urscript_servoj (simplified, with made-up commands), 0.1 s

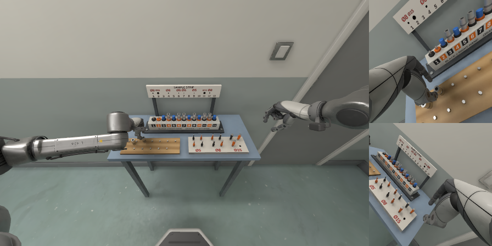R joints 16 107 -21 121 -91 29 -163, 510 -358 231, 19 7 -98, 92 34 21, 17, tips 15 28 134, 17 73 135, 7 47 80, -11 44 72. L joints 50 66 -71 127 28 -71 83, 599 239 65, 3 1 -100, -100 -1 -3, 17, tips 15 -27 134, 16 -74 136, 7 -47 80, -11 -44 71. Torso joints 723. Base. Head 0 43. Camera 137 -1 594, 72 0 -69, 0 -100 0
right: servoj([0.2869, 1.8716, -0.3717, 2.1073, -1.5803, 0.5079, -2.8427])
right: rq_move(214)
right: set_thumb([0.015, 0.028, 0.134])
right: set_index([0.017, 0.073, 0.135])
right: set_middle([0.007, 0.047, 0.080])
right: set_ring([-0.011, 0.044, 0.072])
left: servoj([0.8654, 1.1472, -1.2325, 2.2102, 0.4823, -1.2313, 1.4530])
left: rq_move(213)
left: set_thumb([0.015, -0.027, 0.134])
left: set_index([0.016, -0.074, 0.136])
left: set_middle([0.007, -0.047, 0.080])
left: set_ring([-0.011, -0.044, 0.071])
set_torso([0.723])
set_base([0.000, 0.000, 0.0000])
set_head([0.0002, 0.7579])

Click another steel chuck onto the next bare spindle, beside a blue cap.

right: servoj([0.2865, 1.8717, -0.3719, 2.1079, -1.5817, 0.5074, -2.8417])
right: rq_move(213)
right: set_index([0.016, 0.074, 0.135])
right: set_middle([0.006, 0.047, 0.080])
left: servoj([0.8697, 1.1457, -1.2531, 2.2053, 0.4703, -1.2224, 1.4655])
left: set_index([0.016, -0.074, 0.135])
left: set_middle([0.006, -0.047, 0.080])
left: set_ring([-0.011, -0.044, 0.070])
set_base([0.000, 0.000, 0.0002])
set_head([-0.0007, 0.7556])
